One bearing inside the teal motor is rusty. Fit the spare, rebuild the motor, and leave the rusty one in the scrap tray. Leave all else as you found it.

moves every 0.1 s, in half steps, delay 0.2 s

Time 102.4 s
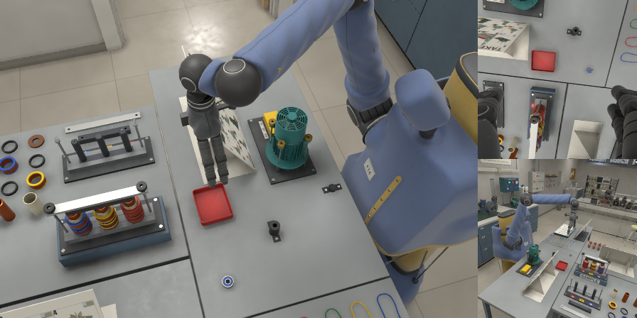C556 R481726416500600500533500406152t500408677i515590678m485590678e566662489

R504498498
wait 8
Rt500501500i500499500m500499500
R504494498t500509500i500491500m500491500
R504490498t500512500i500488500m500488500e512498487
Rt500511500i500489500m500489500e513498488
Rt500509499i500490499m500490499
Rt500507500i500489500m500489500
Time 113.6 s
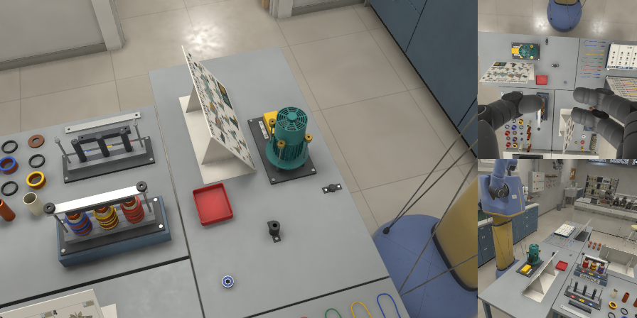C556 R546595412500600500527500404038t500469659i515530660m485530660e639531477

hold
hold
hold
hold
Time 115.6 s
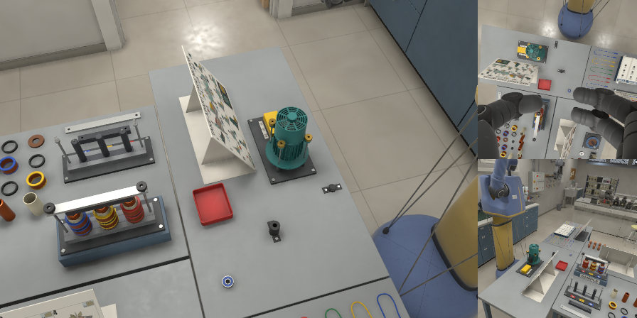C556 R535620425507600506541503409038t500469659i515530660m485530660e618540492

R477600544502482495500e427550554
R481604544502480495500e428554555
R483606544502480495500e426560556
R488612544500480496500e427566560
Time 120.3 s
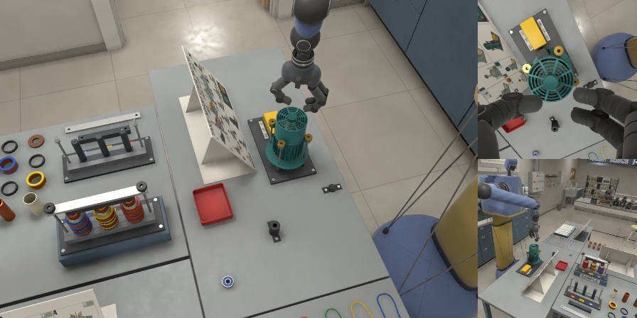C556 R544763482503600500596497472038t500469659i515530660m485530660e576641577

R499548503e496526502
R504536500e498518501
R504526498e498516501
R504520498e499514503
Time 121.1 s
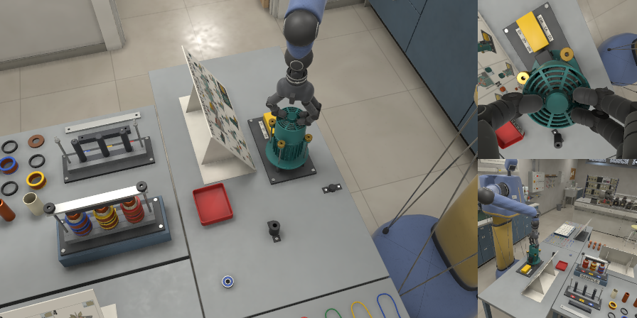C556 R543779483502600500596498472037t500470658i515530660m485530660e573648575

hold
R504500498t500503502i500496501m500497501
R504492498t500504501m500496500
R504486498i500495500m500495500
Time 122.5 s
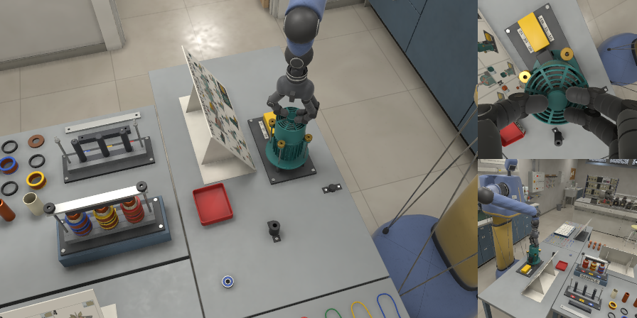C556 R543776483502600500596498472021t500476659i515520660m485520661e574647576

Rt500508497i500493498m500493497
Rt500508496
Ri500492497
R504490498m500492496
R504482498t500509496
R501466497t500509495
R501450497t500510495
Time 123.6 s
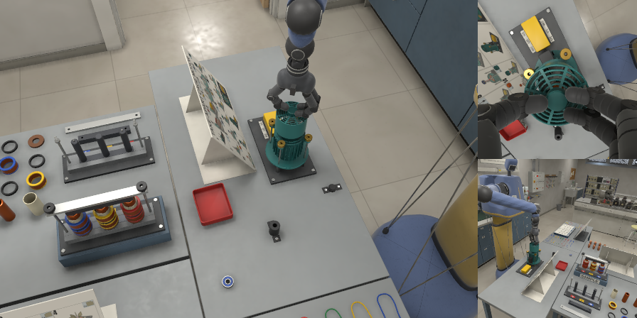C556 R543765483502600500596498472021t500476659i515519660m485519660e577641578

R501472497
hold
hold
R504496498
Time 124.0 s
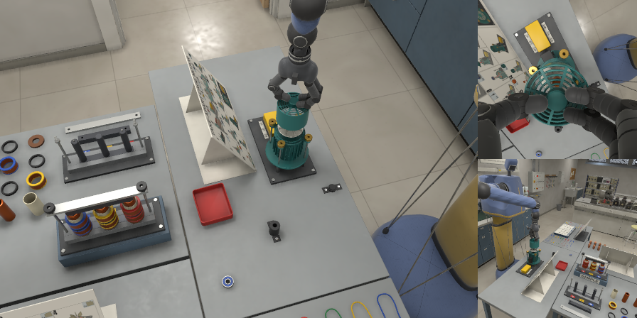C556 R543757483502600500596498472021t500476659i515519660m485519660e578638579

hold
R502486495
R498470490500498500500
R489462472500494500500
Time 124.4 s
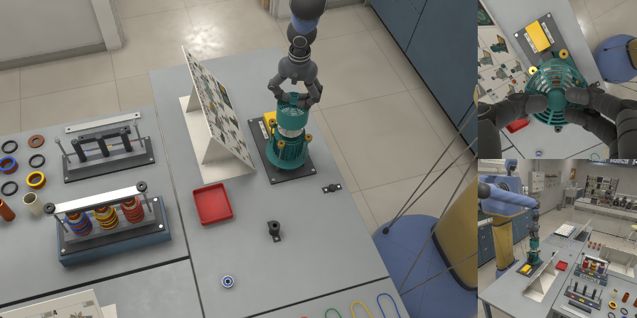C556 R543757483502600500596498472021t500476659i515519660m485519660e578638578

R476468447500492500500e471480456
R463488424500488500500e454482428
R455510410500484500500
R453532411500482500500
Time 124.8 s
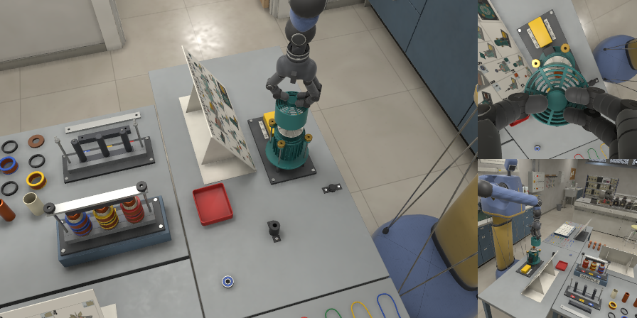C556 R539752476502600500597498476021t500476659i515519660m485519660e572634569

R456548414500482500500
R463558424499480503500
R466568432499478503500e458536424
R471578439499478503500e462542429
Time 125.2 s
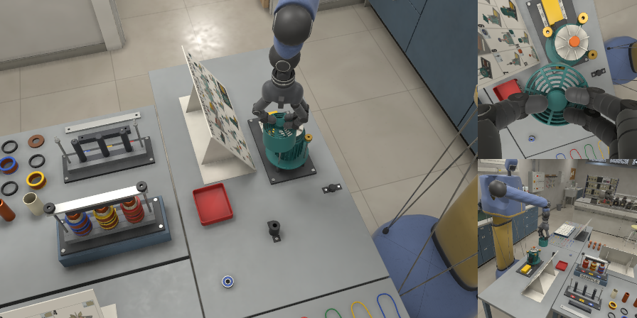C556 R529760457504600501599496489021t500476659i515519660m485519660e560637550

R475586443499478503500e467550434
R477592453499478503500e472554442
R480596463499478503500e476560447
R486600471498480501500e480560452
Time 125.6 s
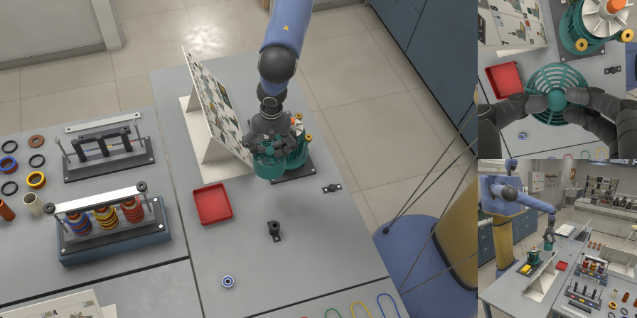C556 R522778444503600501600497506021t500476659i515519660m485519660e552646534

R492602480499482503500e485564457
R495602487499484503500e488566466
R499596492499488503500
R501578497499492503500
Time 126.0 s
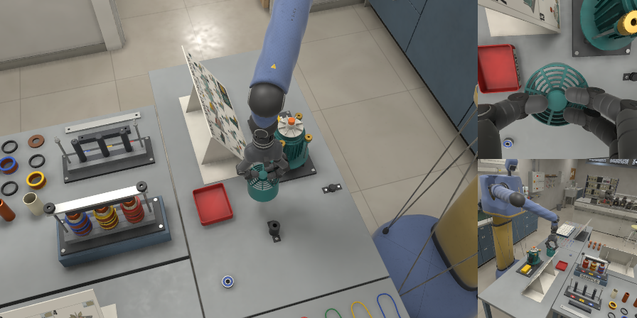C556 R519799439503600502598497520021t500476659i515519660m485519660e549659524

R502554499
R503534501499498503500
R504524500
R503512501e500508494
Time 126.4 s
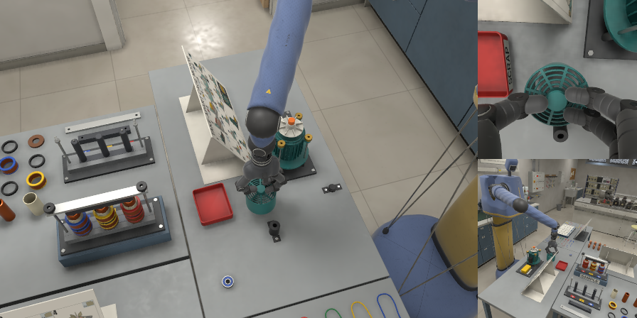C556 R518815438503600502597497525021t500476659i515519660m485519660e548667520

R502504499
R502500499
hold
hold
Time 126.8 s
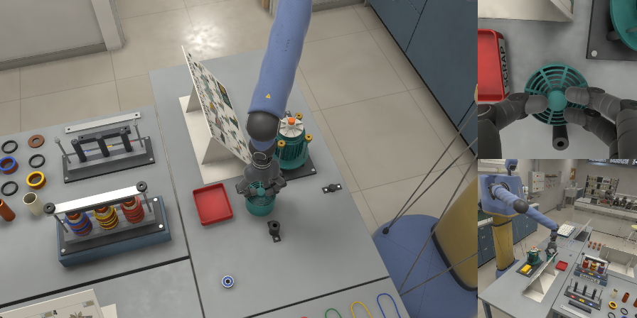C556 R518817438502600501597498525021t500476659i515519660m485520660e548668520

Rt500506497i500496498m500495497
Rt500499500i500499500m500499500
Rt500498500i500501500m500502500
Rt500497500i500503500m500503500
R502500499t500496500i500505500m500505500
Rt500492500i500510500m500509500
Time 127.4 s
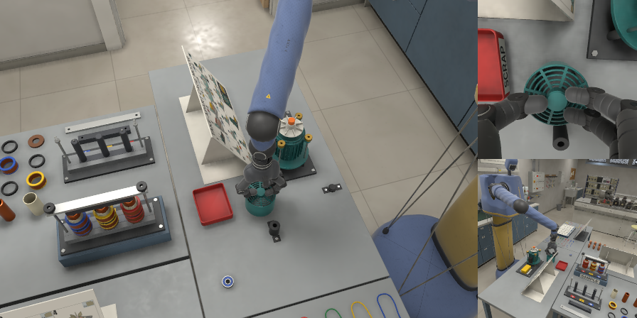C556 R518818438502600501597498525022t500475659i515520660m485520660e548668520

Rt500495500
hold
R504496498
hold
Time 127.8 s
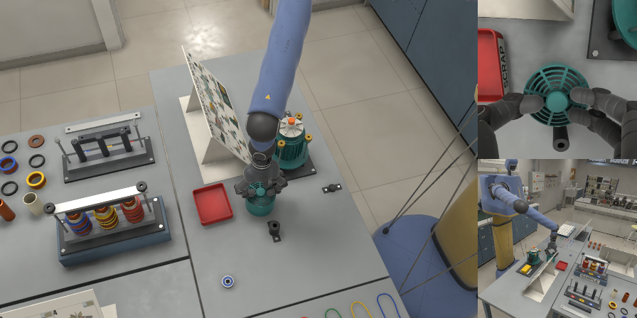C556 R518818438502600501597498525037t500469659i515529661m485528660e548668520

Rt500501500
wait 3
R502476499i500499500m500499500
R503452501t500504499i500496499m500497499
R507428506500502500500t500503500m500496500
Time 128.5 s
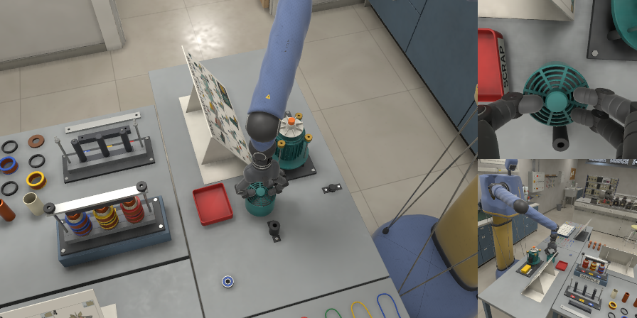C556 R518818438502600501597498525038t500469659i515530661m485530660e548667520

R513414516t500503499m500497499
R519408531500504500500t500506498i500495498m500494498e513442547
R527410545499506498500t500499500i500499500m500499500
R533414556501508497500t500503499i500496499m500496499
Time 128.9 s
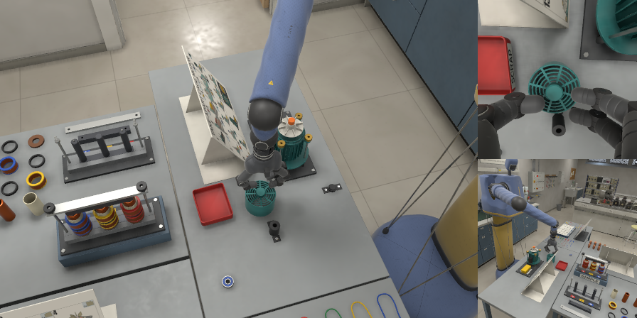C556 R520803440502600501597498524031t500472658i515526660m485526660e550657528

R539422564501508497500t500499501i500500501m500501501
R541428570502508499500t500503499i500497499m500497499
R543434573502508499500t500499501i500501501m500501501
R546442576501506497500m500501501e543470584
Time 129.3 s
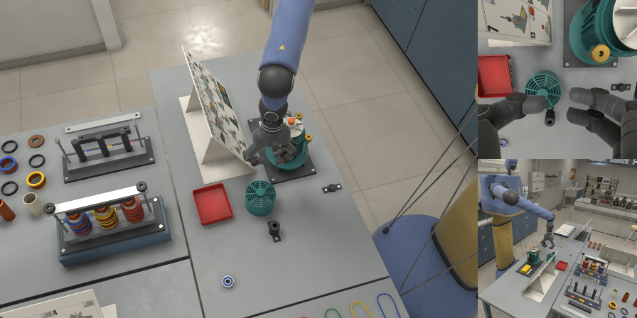C556 R526786453502600500598498519026t500475658i515524659m485523659e556647546

R548450580501506497500e548474586
R548462582501506497500e551488589
R548476582501506497500e552498585
R540500566501506497500e539510564
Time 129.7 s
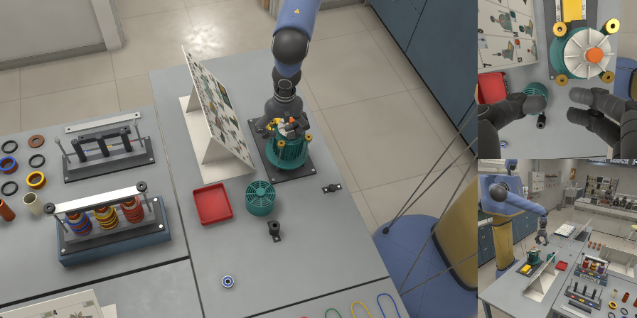C556 R535774469501600500599499514027t500474658i515524660m485524660e567641564

R529522549e525518540
R516536524e509522516
R507540508
R504534498
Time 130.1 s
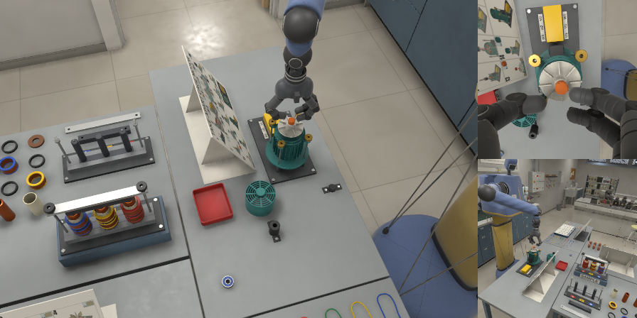C556 R542776482502600500599498511028t500474658i515524660m485524660e572644574

R504526498
hold
R503502501
hold
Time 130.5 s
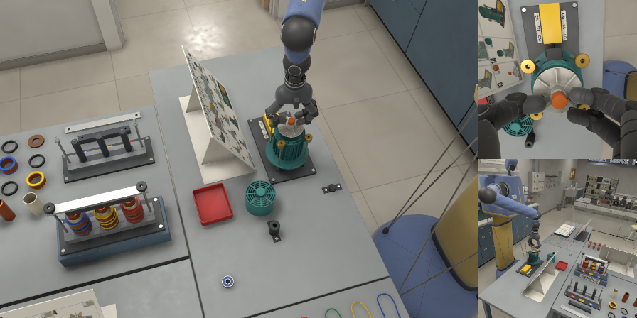C556 R543783483503600501599497511028t500474658i515524660m485524660e572647573

hold
Rt500505500i500496500m500496500
R503496497501502502500i500495500m500495500
Rt500505500m500495500
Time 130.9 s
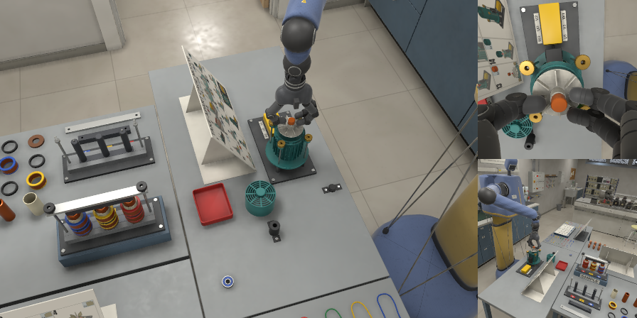C556 R542783483503600500599497511028t500474658i515524660m485524660e572647573

Rt500503500i500495500m500495500
R504498498t500502500i500495500m500495500
Rt500503500i500495500m500495500
Rt500503500i500495500m500495500
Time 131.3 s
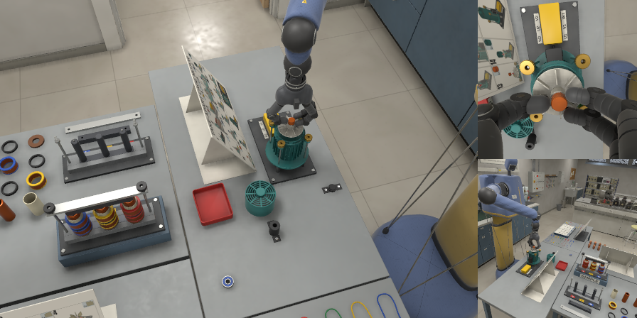C556 R543783483502600501599498510016t500479658i515518660m485518660e572647573

Rt500499500i500501500m500495500
Rt500501499i500499499m500499499
Rt500505497i500496497m500496497
Rt500508496i500493497m500496497
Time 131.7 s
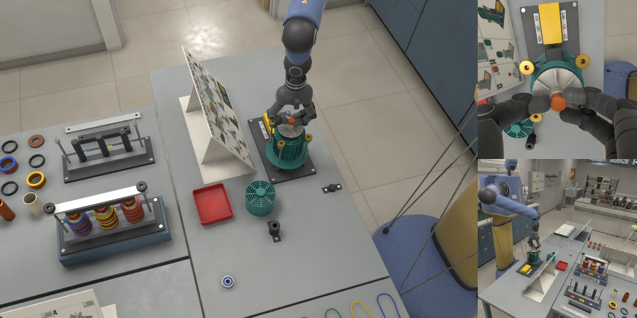C556 R543783483502600501599498510012t500481658i515516660m485514660e572647573

Rm500495497
Rt500507497m500495498
Ri500493497
R502492499m500495498
R502486499
R504476498i500492496m500494497
R503466497t500508496i500491496m500493496
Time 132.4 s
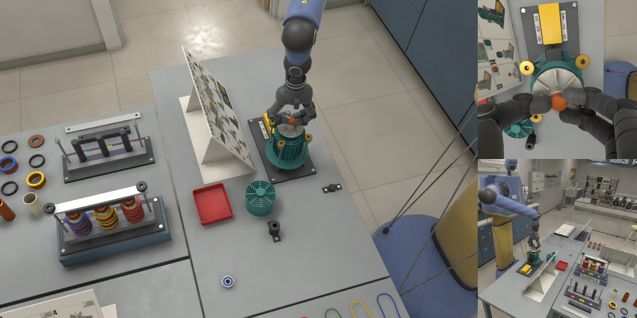C556 R543783483502600501599498510010t500482658i515515660m485514660e572647573

R503464497t500508495i500491495m500493496
R503466497t500507496i500492496m500494497
R504476498t500505497i500495498m500496498
Rt500502498i500497498m500498498
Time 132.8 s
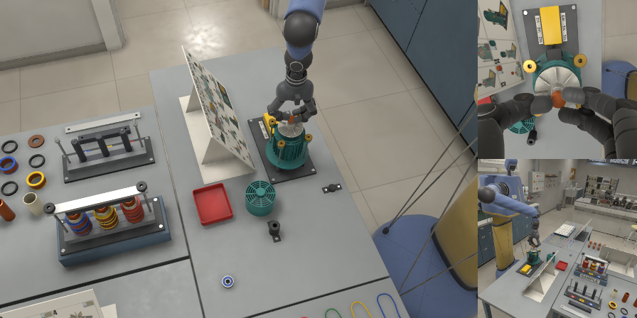C556 R543777483502600500599498510008t500483658i515514660m485512660e573644574

Rt500501499i500498499m500500499
hold
R503496497
R506484489e498488496
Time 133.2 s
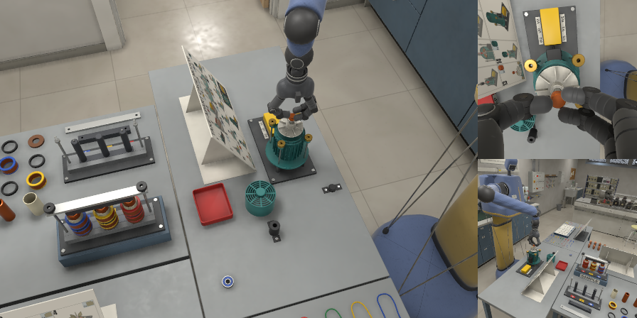C556 R543776483502600501599498510008t500482658i515514660m485512660e573644574

R512476478
R522486452500498500500
R534508430
R541524410500496500500
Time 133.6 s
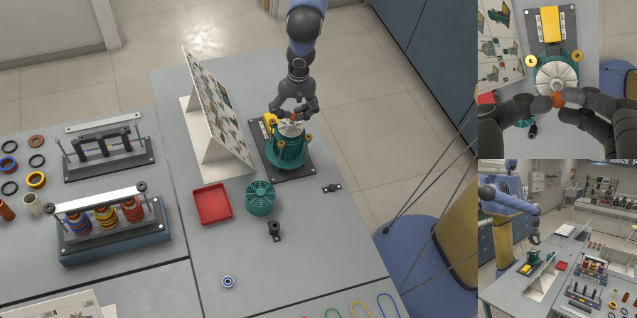C556 R545773478502600501599498511008t500482658i515514660m485512660e571642571

R543536403500496500500e448520415
R545544399500496500500e447524407
R545546399500496500500e450532410
R545546404498496501500e458540413
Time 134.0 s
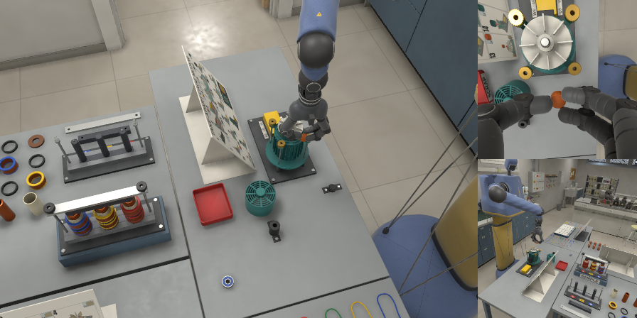C556 R553781459502600501599498513008t500482658i515514660m485512659e560645553

R546548406498496501500e462542406
R544552407498496501500e465544404
R541550405498494501500
R543554405500494500500
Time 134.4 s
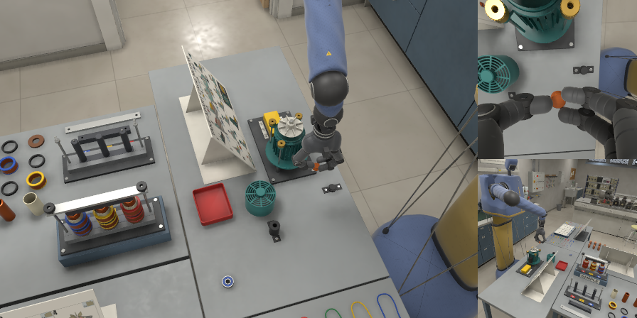C556 R562792439502600501599498516008t500482658i515514660m485512659e551653531

R542556407500494500500
R542558407e484556407
R541556410498496501500e490554407
R541558410498494501500e495556407
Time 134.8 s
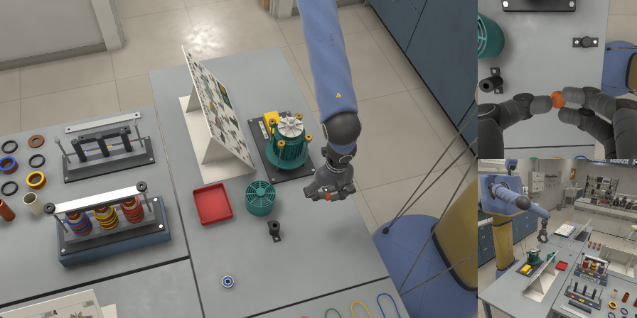C556 R570804419503600502598497520008t500482658i515514660m485512659e546664509

R541562410e500560405
R540564412498496501500e505560407
R539566415498496501500e511562409
R536568425
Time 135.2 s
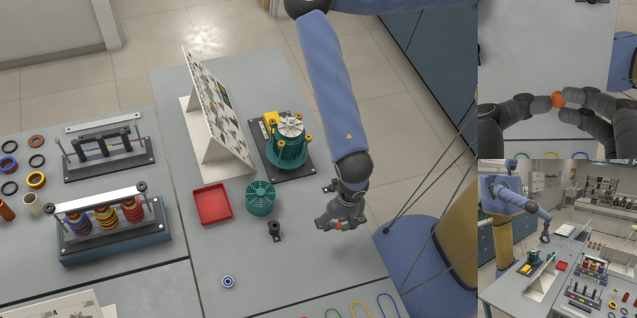C556 R578817401503600501597497523008t500482658i515514660m485512659e546676487

R530568436498498501500
R518558460
R508544484
R504532498
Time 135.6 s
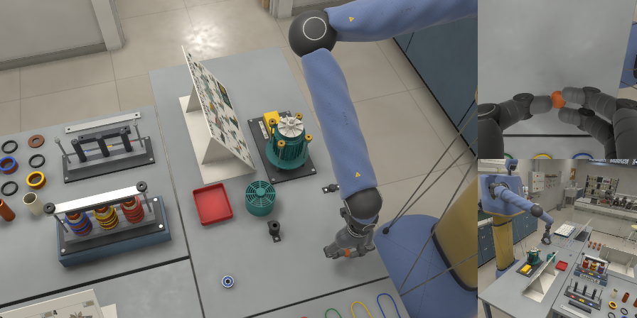C556 R584832387503600501597497525008t500482658i515514660m485512659e549688472

R503524501
hold
R502514499
hold
